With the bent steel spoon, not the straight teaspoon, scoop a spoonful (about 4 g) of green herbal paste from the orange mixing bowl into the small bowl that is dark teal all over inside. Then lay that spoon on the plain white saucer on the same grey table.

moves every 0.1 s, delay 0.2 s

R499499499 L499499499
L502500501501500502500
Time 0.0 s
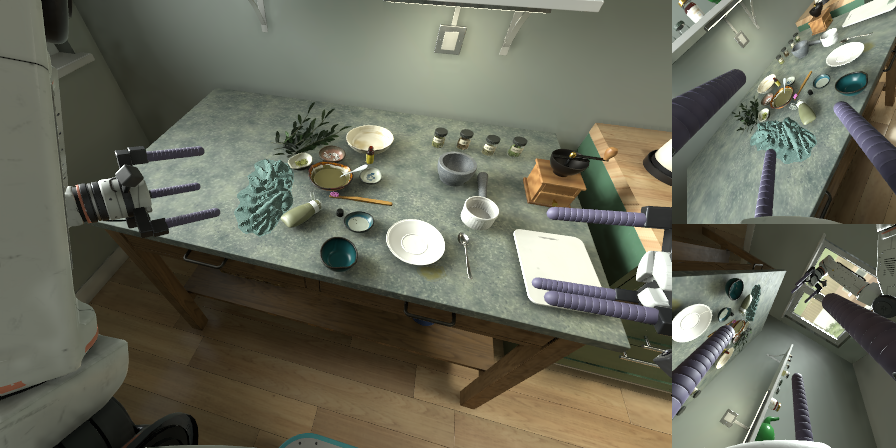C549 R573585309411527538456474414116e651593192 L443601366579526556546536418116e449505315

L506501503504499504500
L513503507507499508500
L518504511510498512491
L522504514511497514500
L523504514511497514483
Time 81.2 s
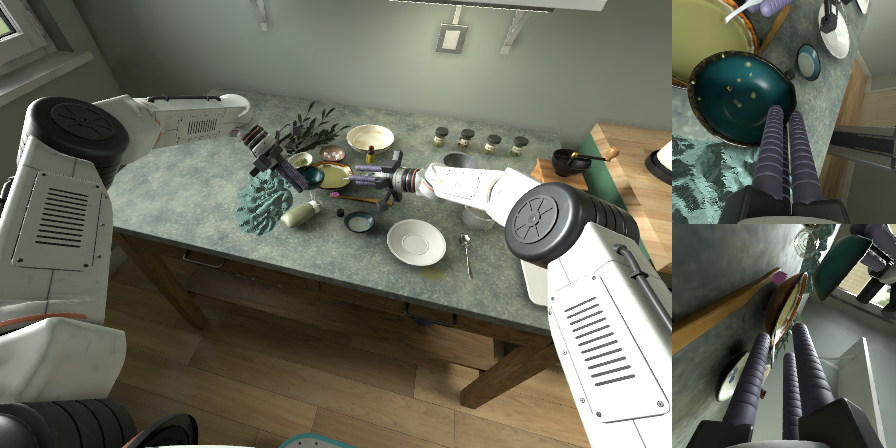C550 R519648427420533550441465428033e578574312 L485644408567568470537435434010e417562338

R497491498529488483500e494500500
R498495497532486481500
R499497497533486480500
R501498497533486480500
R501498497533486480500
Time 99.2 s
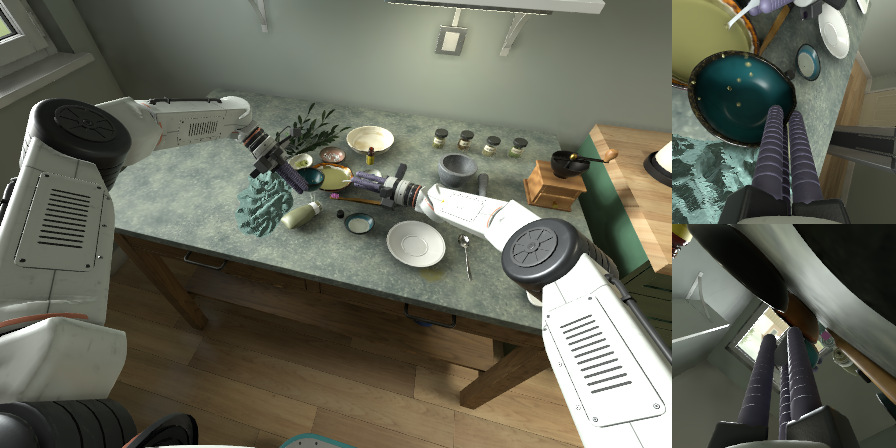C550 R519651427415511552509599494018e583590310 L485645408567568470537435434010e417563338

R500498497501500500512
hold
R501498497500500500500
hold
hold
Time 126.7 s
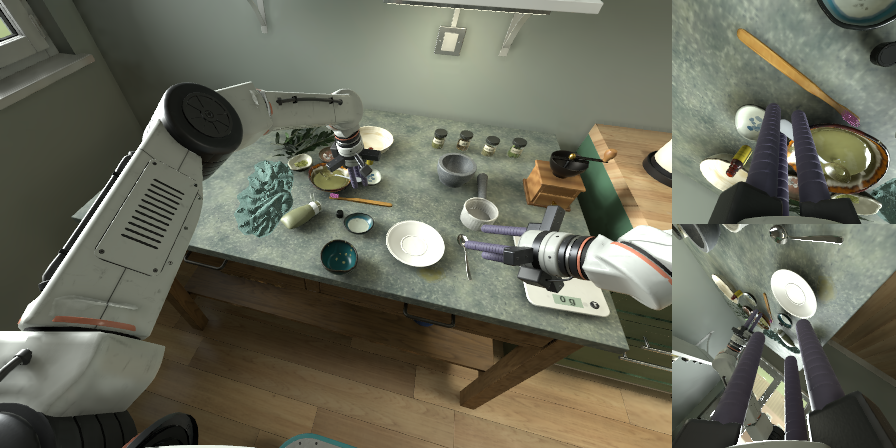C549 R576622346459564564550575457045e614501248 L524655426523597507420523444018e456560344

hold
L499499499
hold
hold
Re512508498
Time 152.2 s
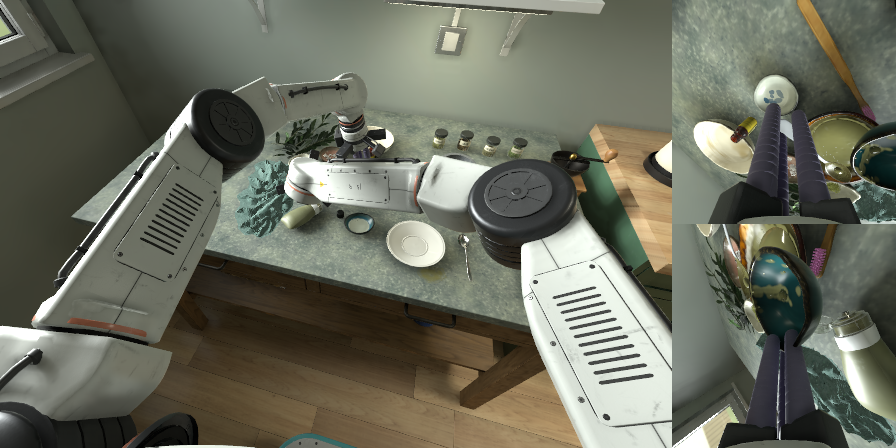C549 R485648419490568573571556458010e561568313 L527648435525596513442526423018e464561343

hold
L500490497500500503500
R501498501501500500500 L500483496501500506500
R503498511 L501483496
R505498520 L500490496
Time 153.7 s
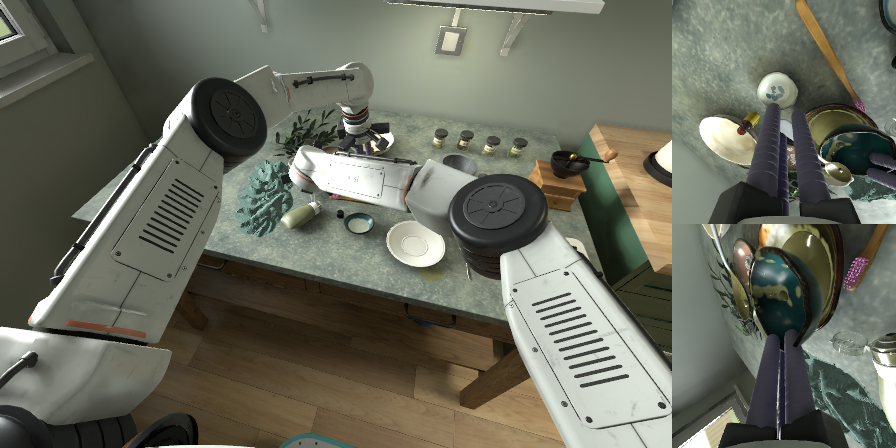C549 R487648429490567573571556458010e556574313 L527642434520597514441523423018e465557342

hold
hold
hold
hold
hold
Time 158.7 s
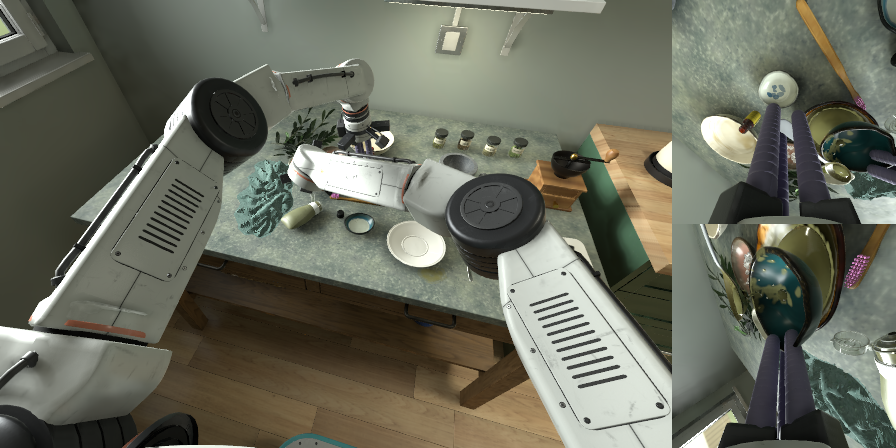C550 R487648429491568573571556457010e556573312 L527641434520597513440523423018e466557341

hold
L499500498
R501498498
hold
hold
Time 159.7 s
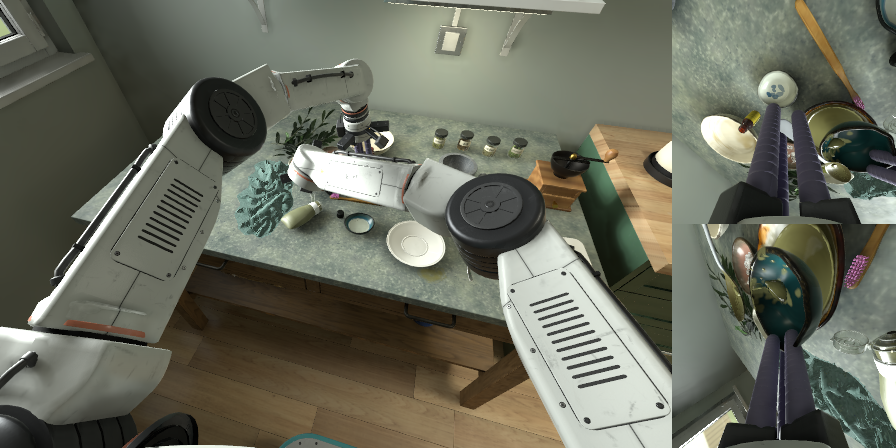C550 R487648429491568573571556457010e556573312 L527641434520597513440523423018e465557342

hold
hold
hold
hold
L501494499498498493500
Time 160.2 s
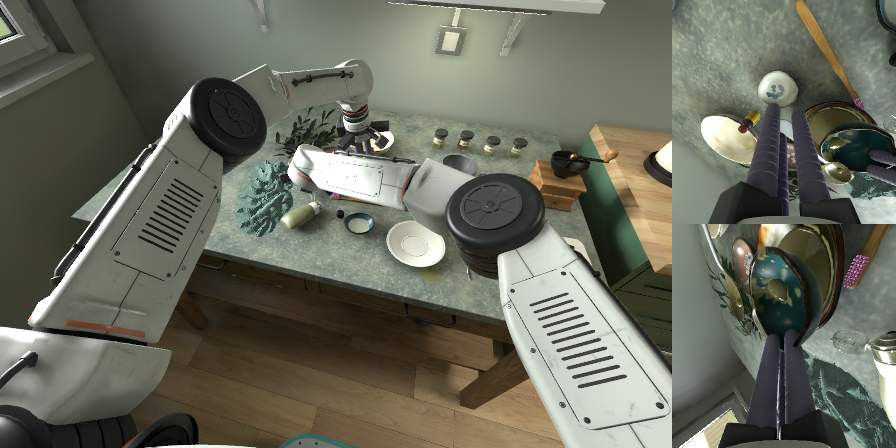C550 R487648429491568573571556457010e556573312 L527641434520597513440523423018e465557342

R502498498 L501490500495497486500
L499487500494497483500
L498485500494498482500
L498483501494498482500
L497485500495498483500
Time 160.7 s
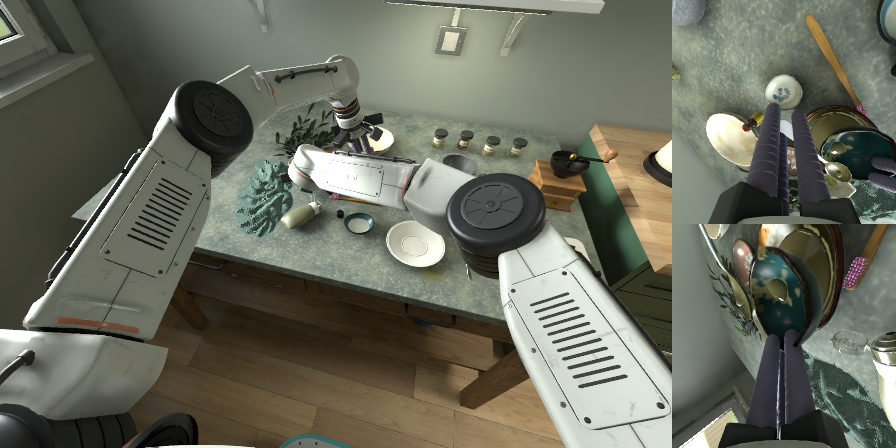C550 R487648429491568573571556457010e556573312 L527637435538592508448528419018e457560343

L498489499497499489500
R501498496 L500495497
R499498487 L503501495503501506500e506502499
R498498478 L504505494507502513500e511494499
R497497473 L504508492508503514500e513490498
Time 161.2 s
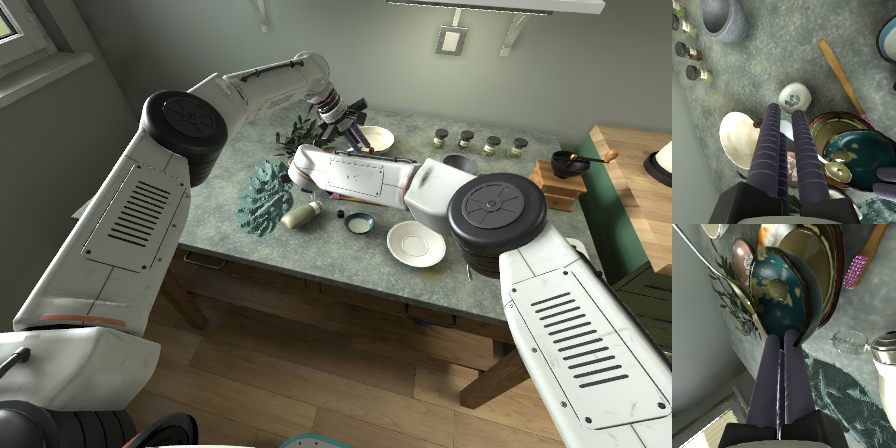C550 R487648428491568573571556457010e557573312 L526632436556583503456533416018e451563344

R498498475 L502511493507503511500
R498499484e505500500 L500520495505502506500
R499500493500500500500 L499530498
R500500499 L499534499
R501500501 L501531499
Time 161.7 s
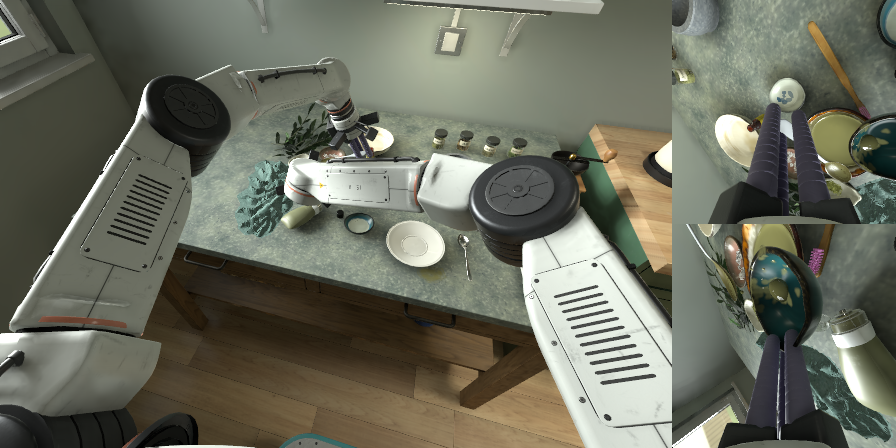C549 R485648418491567573571556458010e561567313 L527639434540591511446533422018e453558344

R501499502 L501523498500500501500
R501499501 L500515497
R501499500 L500508497
R501499499
hold
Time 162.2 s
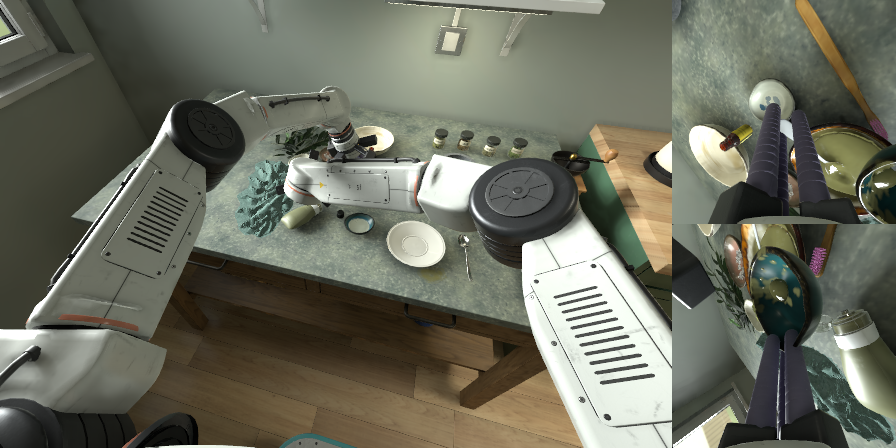C550 R485648419491567573571556458010e561568313 L527655434539591511446532422018e456566344

L501498498
hold
L501499498501499501500
L501500498501500504500
L501499498501500507500
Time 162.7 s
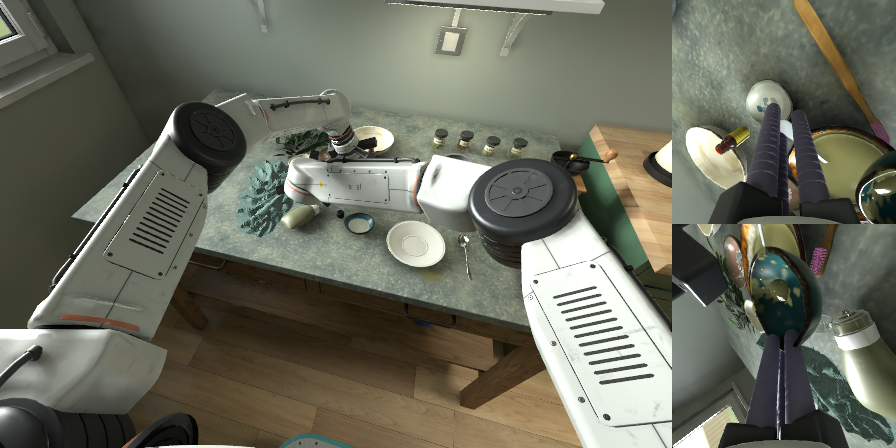C549 R485648419491567573571556458010e561568313 L527655434539591511446532422018e456567344

L500494498501500512500
R501499498 L500484498502500516500
R501499499 L500466497502500512500
R502498503 L500454497
R503498516 L499467498
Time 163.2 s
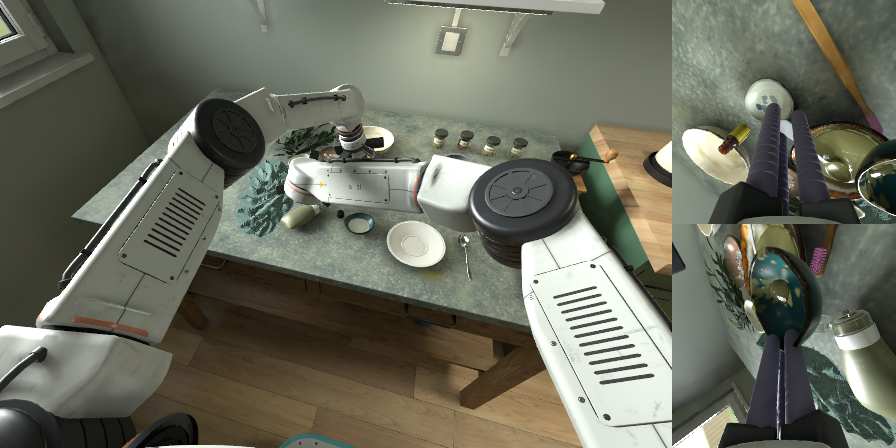C550 R485648419491567573571556458010e561568312 L527653434523596513441525423018e465564343

R505499529 L499489498
R505499524
R503498509
hold
hold
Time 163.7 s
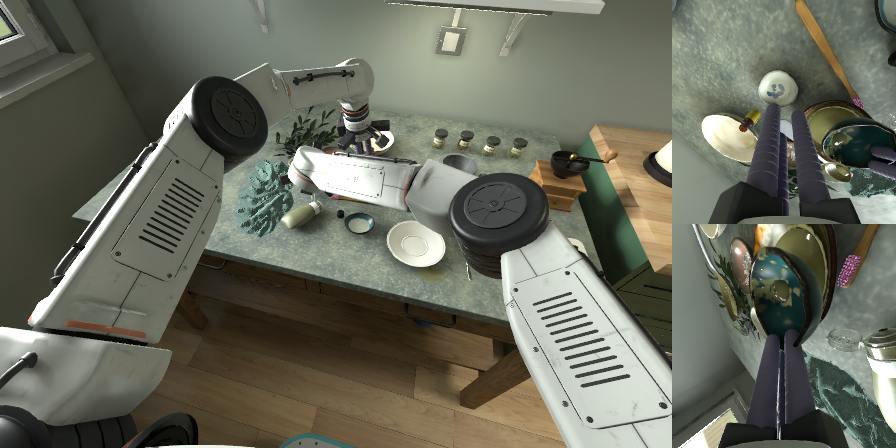C550 R487649428491568573571555457010e557573312 L527641434520597514440523423018e466557341

hold
hold
R501499499
hold
hold
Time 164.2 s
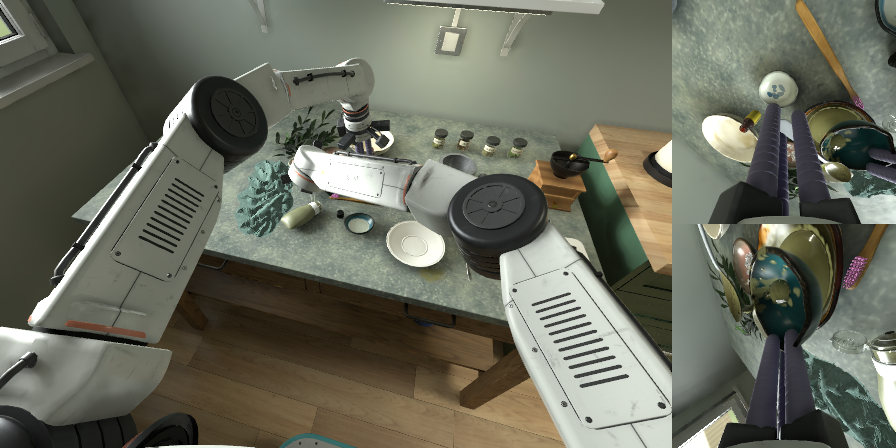C549 R487648429490568573571556458010e556573313 L527641434520597514440523423018e466557342

hold
hold
hold
hold
hold
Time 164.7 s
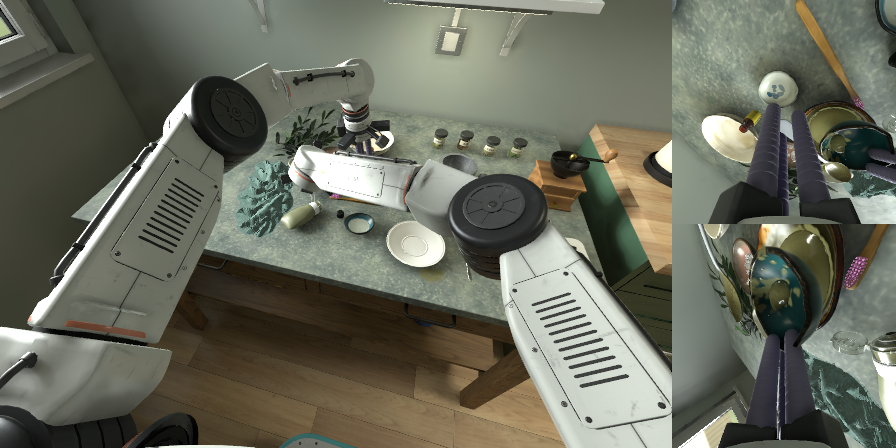C549 R487648429490568573571556458010e556573313 L527641434520597514440523423018e466557341

hold
R499498488 L500494497499500494500
R497498478 L500490497499500488500e478504505
R496498474 L499489498499500486500e474507505
R497499475 L499494498498500487500
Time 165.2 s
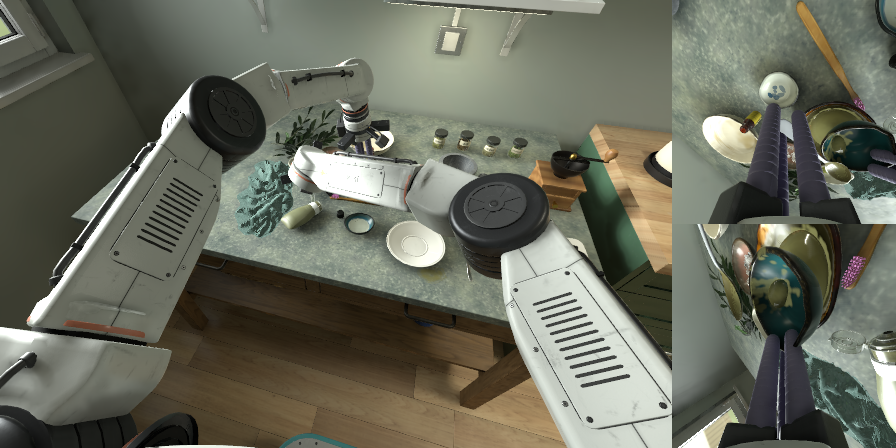C550 R487648427490568573571556458010e557572312 L527640434523597513441524423018e464556341

R499499483 L500510498499500492500
R501500493 L501526498500500497500
R501500499 L501533498
R501500501 L501531499
R501499501 L500524499
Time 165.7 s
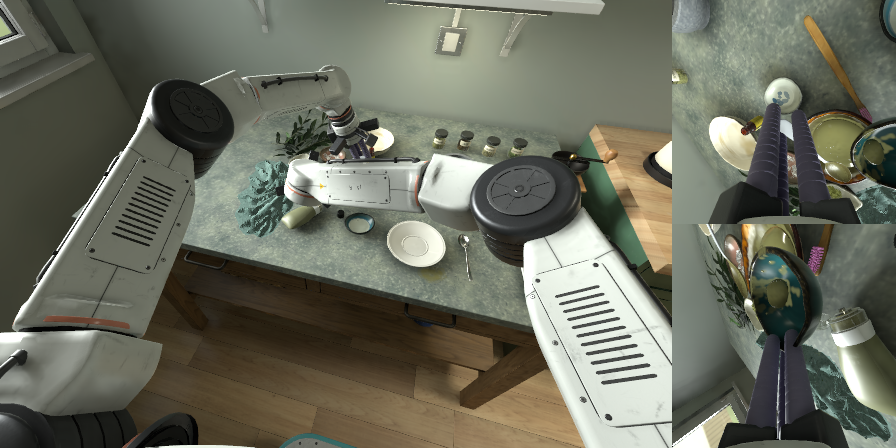C549 R485648418491567573571556458010e562567313 L527643434540591511446533422018e454560344

R501499501 L500515498
L500507497
R501499499
hold
L501499498
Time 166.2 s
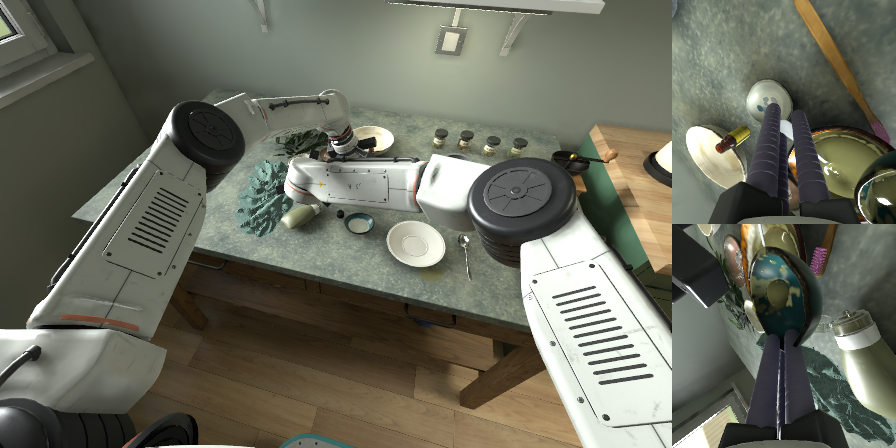C549 R485648419491567573571556458010e561567313 L527656434540591511446533422018e456567344

L501499498500500501500
hold
L501500498501500504500
L500500498501500507500
L501494498501500512500
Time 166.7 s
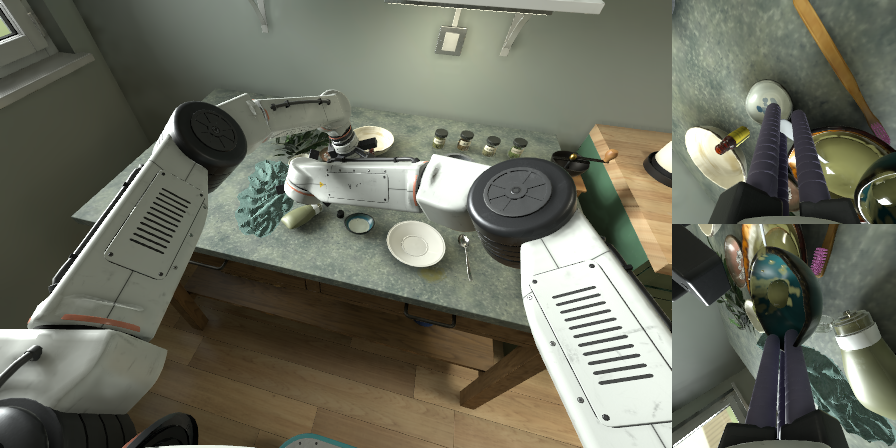C549 R485648419491567573571556458010e561567313 L527656434538592511446532422018e457567344

R501499498 L501484498502500515500
R501498499 L500466498502499511500
R502498503 L500454497
R503498516 L498467497500500501500
R505499529 L499489498
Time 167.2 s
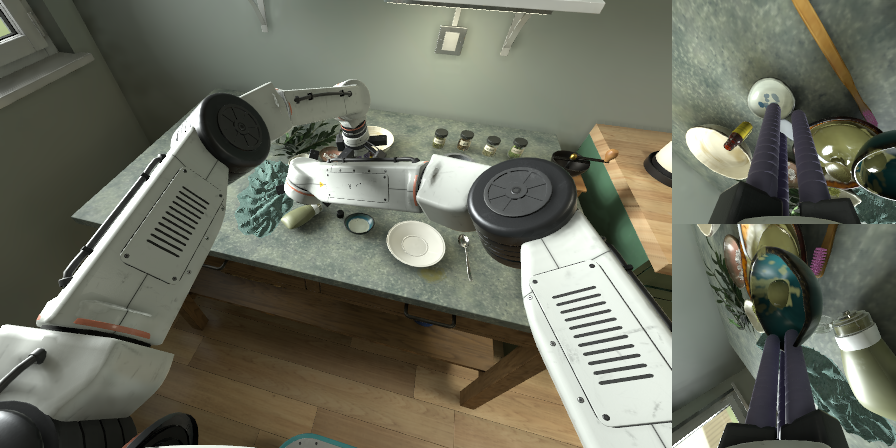C550 R485648419490567573571556458010e560568313 L527646434520597514441524423018e465557342

R505499524
R504498510
hold
hold
hold
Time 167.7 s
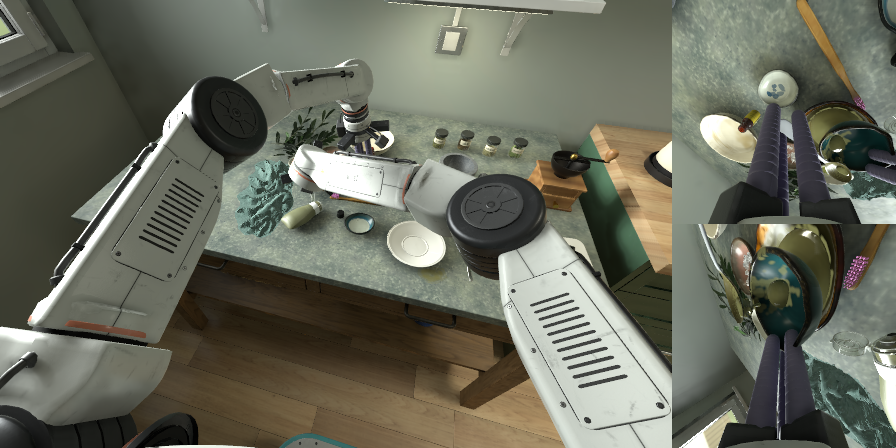C550 R487649429490568573571556457010e556573312 L527641434520597513441523423018e466557341

hold
hold
hold
hold
hold
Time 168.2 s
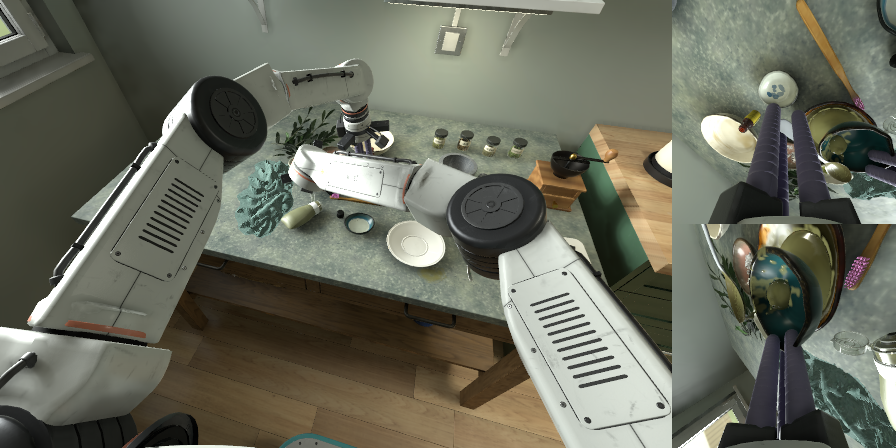C550 R487648429490568573571556458010e556573312 L527641434520597514441523423018e466557341

hold
hold
hold
hold
hold
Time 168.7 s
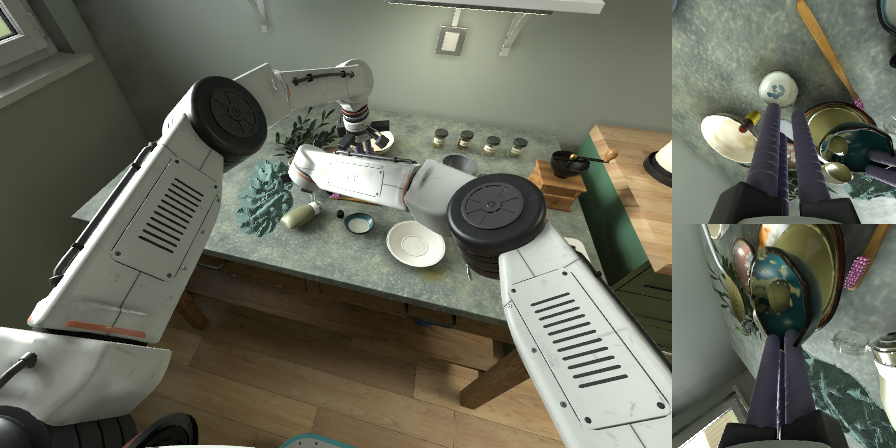C550 R487648429490568573571556458010e556573312 L527641434520597514441523423018e466557341

hold
hold
hold
hold
hold
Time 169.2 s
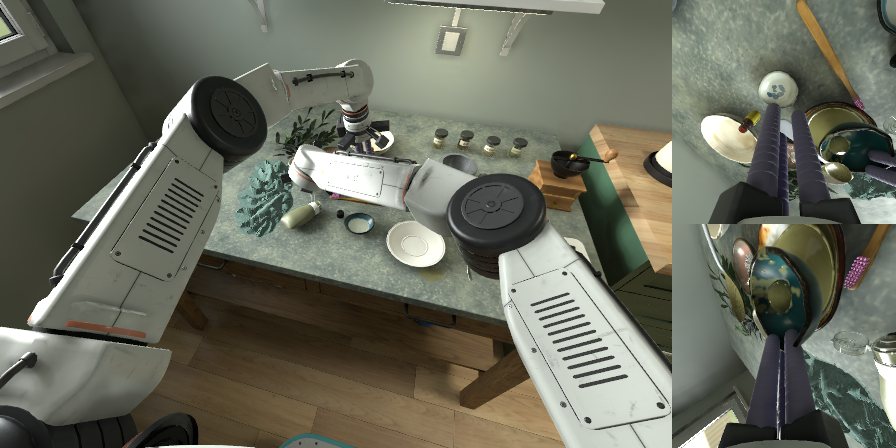C550 R487648429490568573571556458010e556573312 L527641434520597514441523423018e466557341

hold
hold
R498499487 L500493497499500495500e491507502
R496499476 L500489497499501489500
R496498473 L498488498499501486500
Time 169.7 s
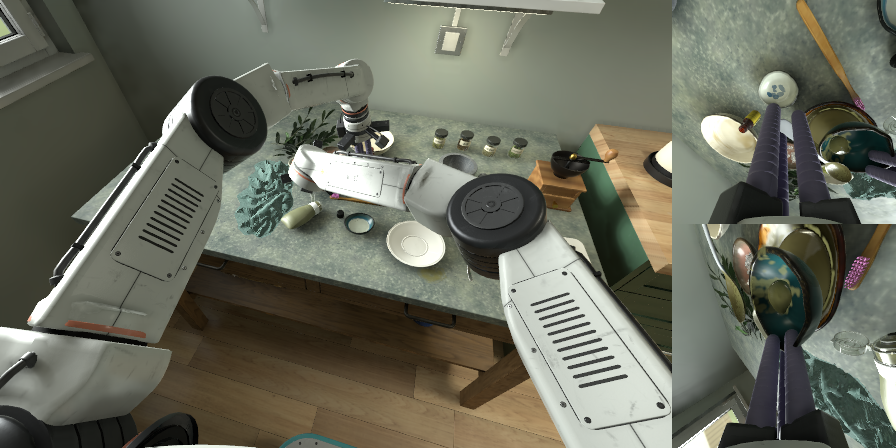C550 R487648429490568573571556458010e556573312 L527641434520597514441523423018e466557341

R497498475500500499500 L499493498498500487500
R498499483 L500509498499500492500
R501500493 L501527498
R502500499 L502534498
R502500501 L501531499
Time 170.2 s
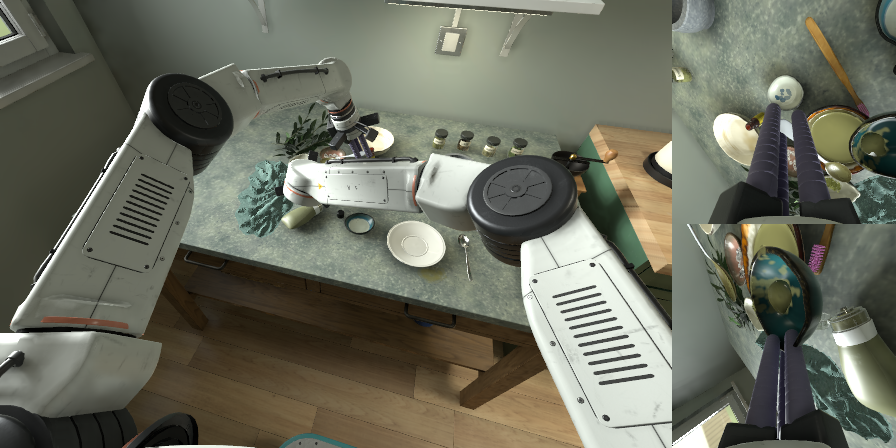C549 R485648418491567574572556458010e561566313 L527639434539591511446533423018e454558343

R501499502 L500523498
R501498502 L500515497
L500507497
L500502498
L500499498500500501500
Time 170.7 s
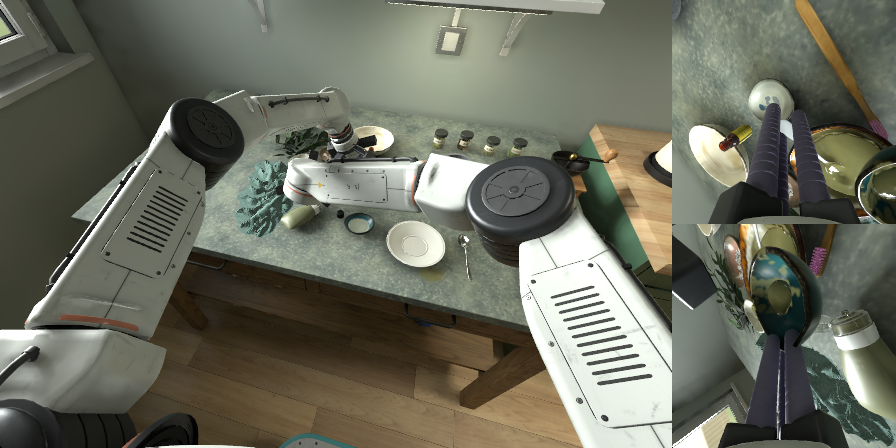C549 R485648419491567573572555458010e560567313 L527655434539591511446533423018e456566344

hold
hold
L500499499500500501500
L501500498501500504500
L501500498501500507500
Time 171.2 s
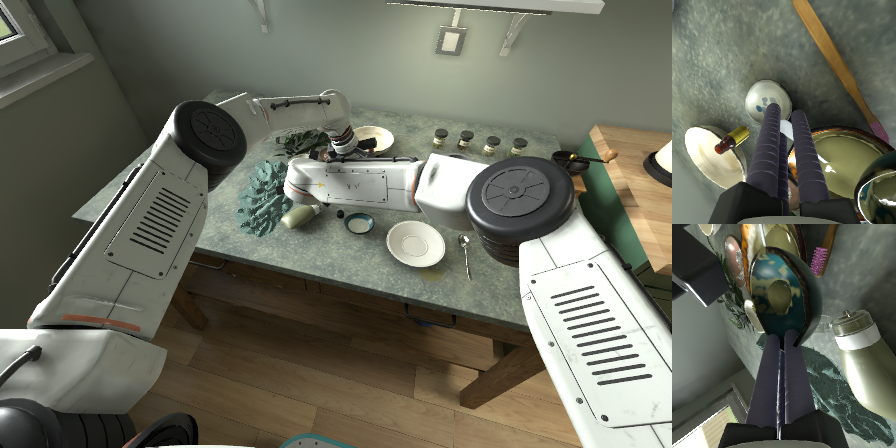C549 R485648419491567573572556458010e560567313 L527656434539592511446532422018e456567344

L501494498502500512500
R501499498 L501485498502500515500
R501498499 L501465498502500511500
R502498503 L500454497e505485498
R503499516 L499467497
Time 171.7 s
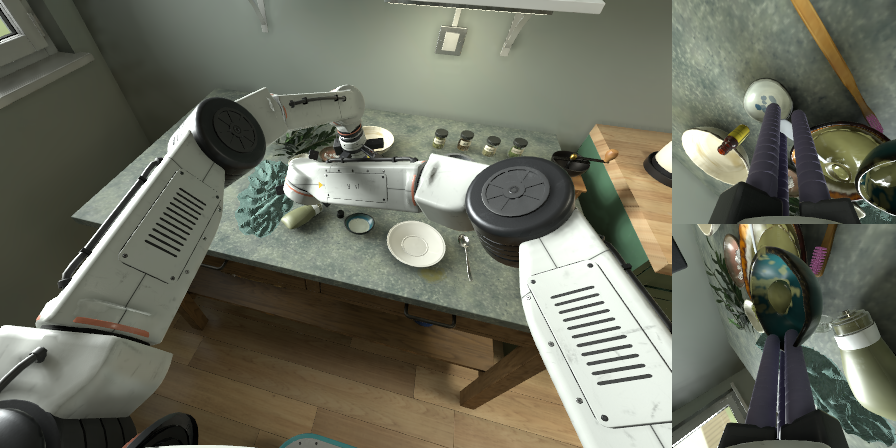C550 R485648419491567573572556458010e560567312 L527653434523596513441525423018e465564343

R504500529
R505499524 L500500499
R504497509
hold
hold
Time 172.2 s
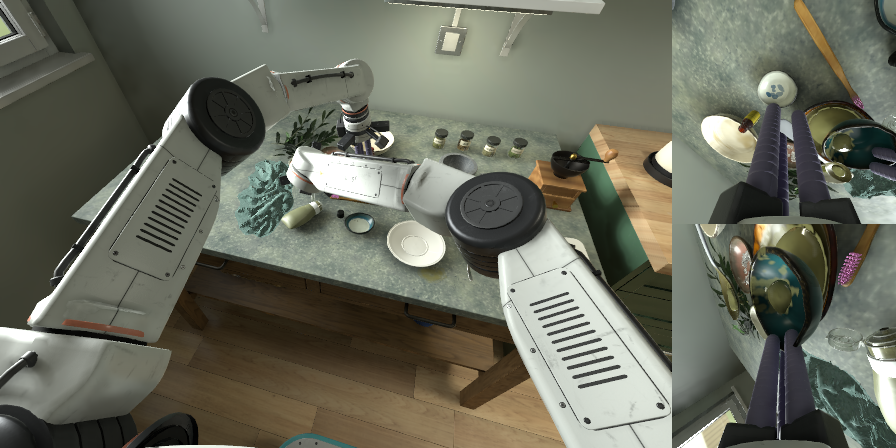C550 R487649428491568573572555457010e556573312 L527641434520597513440523423018e465557341

hold
R501499499
hold
hold
hold
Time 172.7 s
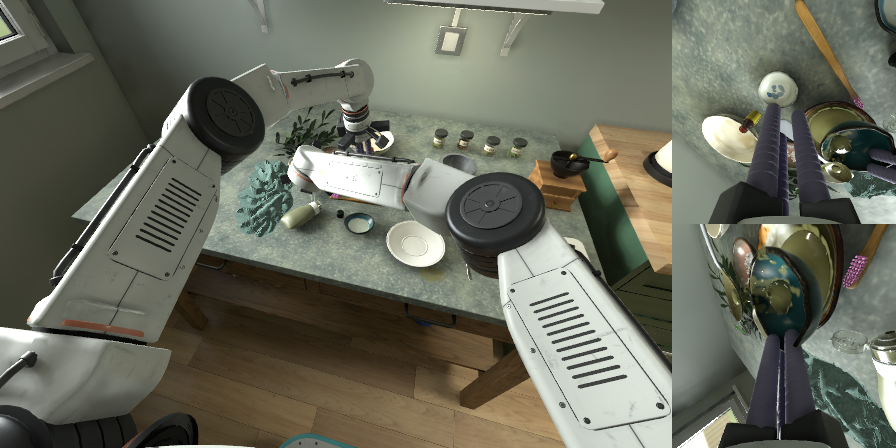C549 R487648429491568573572556458010e555573313 L527641434520597514440523423018e465557342

hold
hold
R501498498
hold
hold
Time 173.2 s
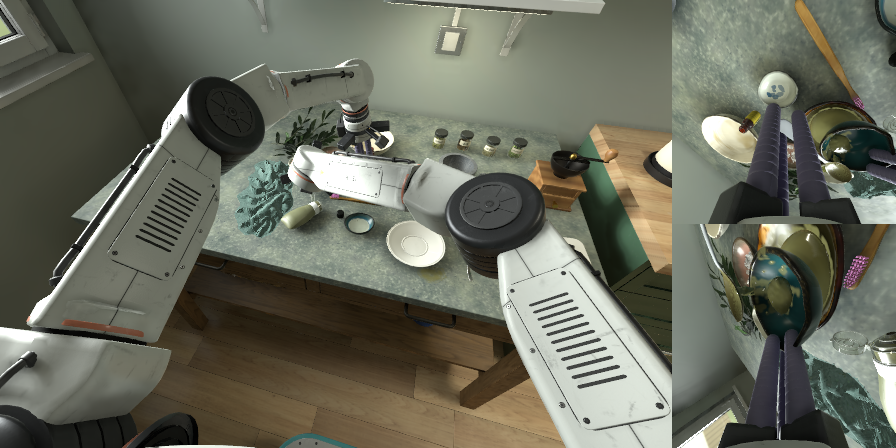C549 R487648429491568573572556458010e555573312 L527641434520597514440523423018e465557342

hold
hold
hold
hold
hold
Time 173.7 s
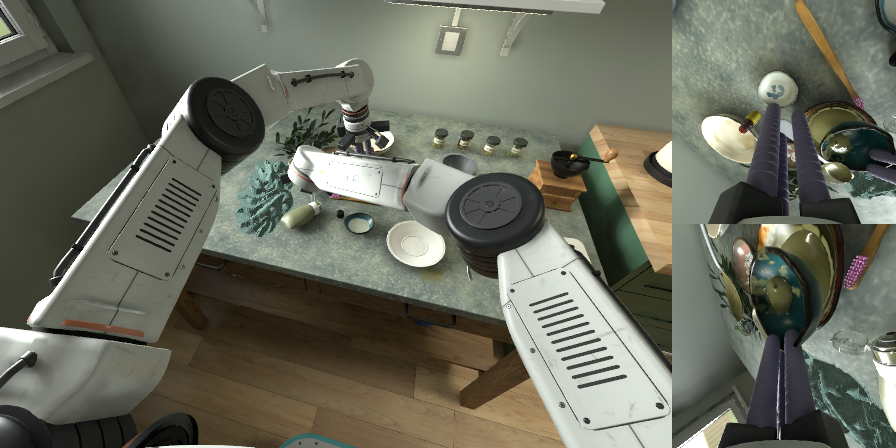C550 R487648429491568573572556458010e555573312 L527641434520597514440523423018e465557342

hold
hold
hold
R500497493
R499495487
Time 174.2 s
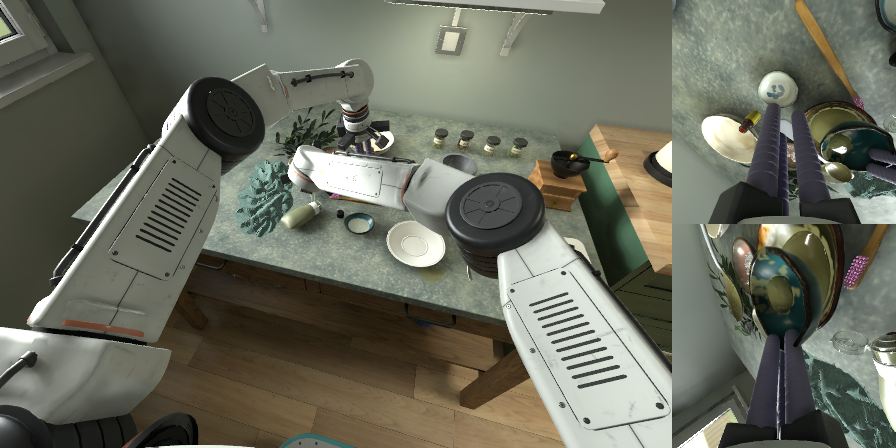C550 R487648429491568573572556458009e555573312 L527641434520597514440523423018e465557342

R499492482
R498490478500499500500
R499489473501497500500e518486500
R500488469501495500500e523484499
R502488465501494500500e525483498
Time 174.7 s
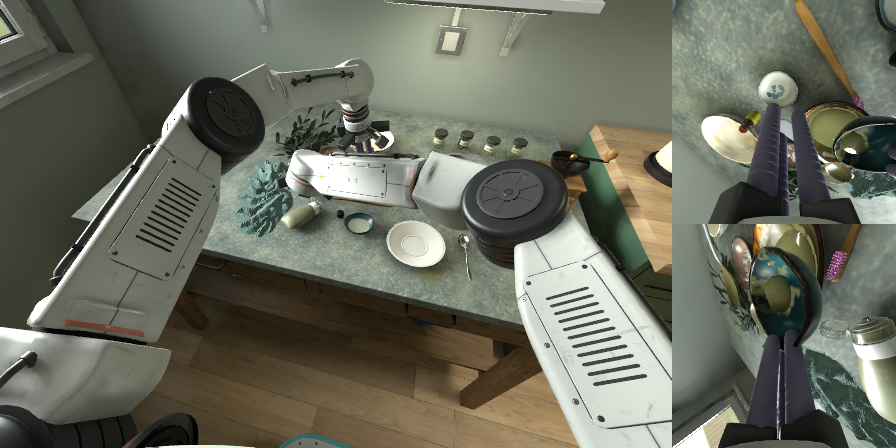C550 R486646421490567573572556459010e562565312 L527641434520597514440523423018e465557342

R504490461502493500500
R506493458502492500500
R508497455502492500500
R510500453502492499500
R511501452502491499500e532494492
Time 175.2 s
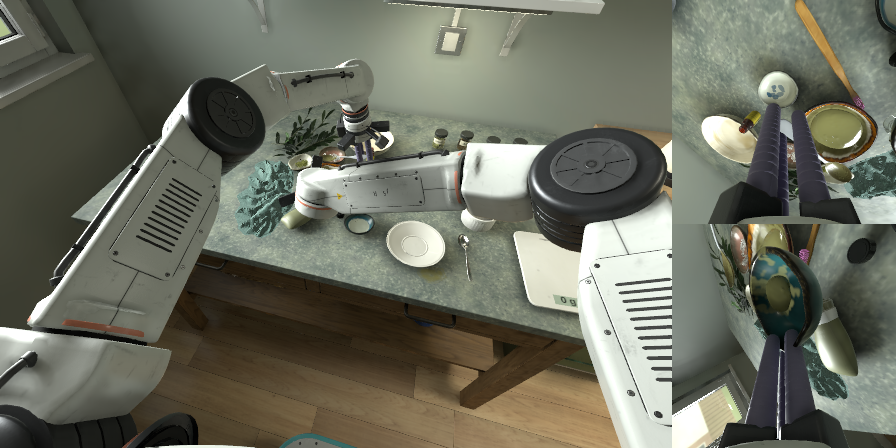C549 R487641400480564574576557471010e579554310 L527641434520597514440523423018e465557342

R511501453502491500500e533499492
R511503453502492500500
R510505456502493500500
R509509460501495500500
R507514464501497500500
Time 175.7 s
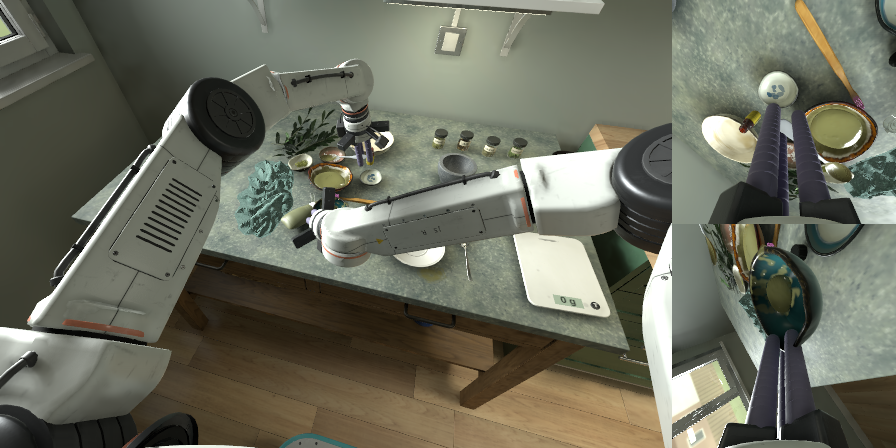C549 R492642377470562573580558484010e592552306 L527641434520597514440523423018e465558342

R506517469
R505518475500499499500e506516501
R504517481e506517501
R503516487500500500500e502514502
R501513492
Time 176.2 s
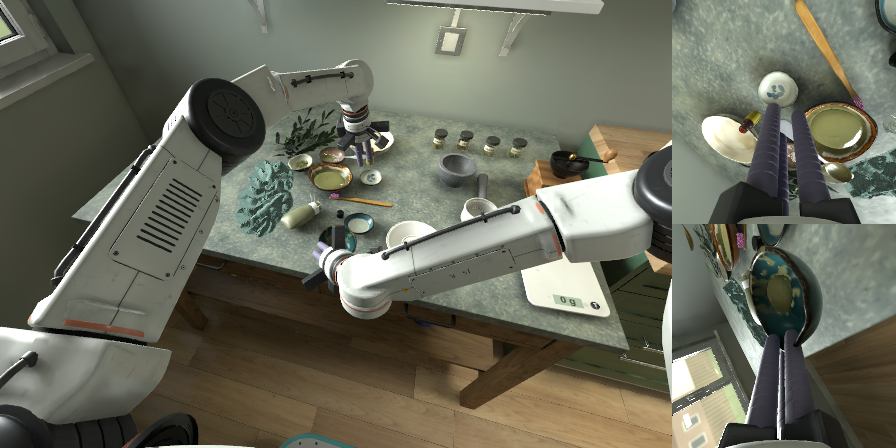C549 R496651358466561572581558490009e599557305 L527641434520597514440523423018e465558342

R500509495
R500506498
R501504499
R501502499
hold
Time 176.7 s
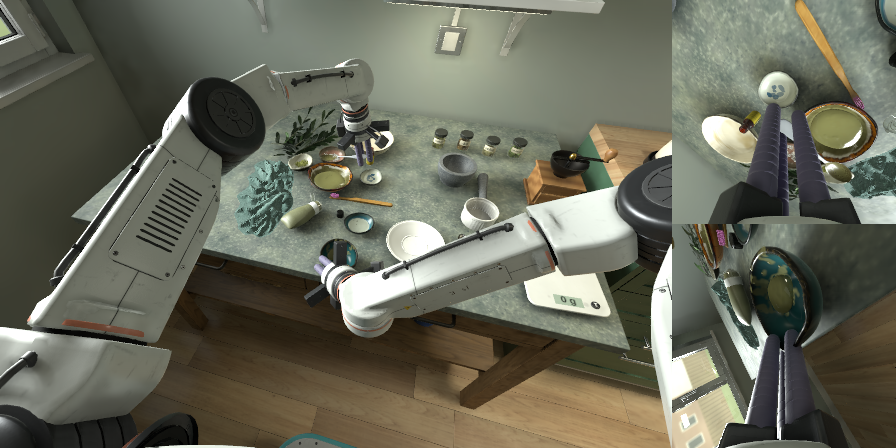C549 R497656356466561572581558489009e598561306 L527641434520597514440523423018e465557342

hold
hold
hold
R500501499
hold
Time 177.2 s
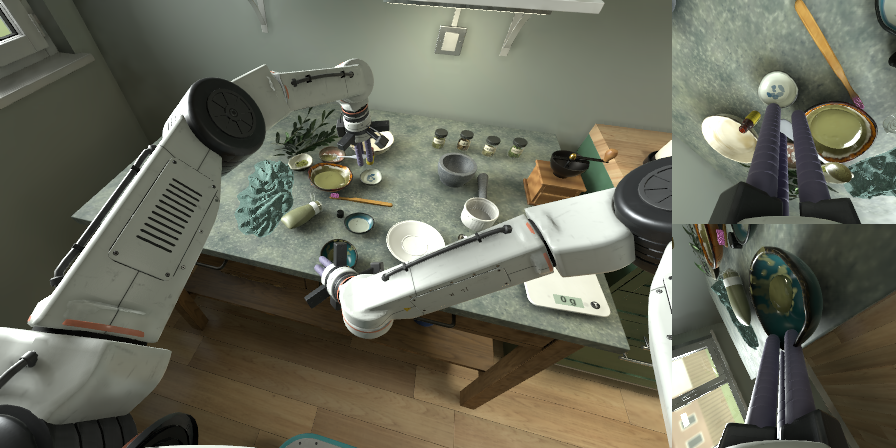C549 R497657356465560572581558490009e598561306 L527641434520597514440523423018e465558342

hold
R500499499500500500500
hold
hold
hold
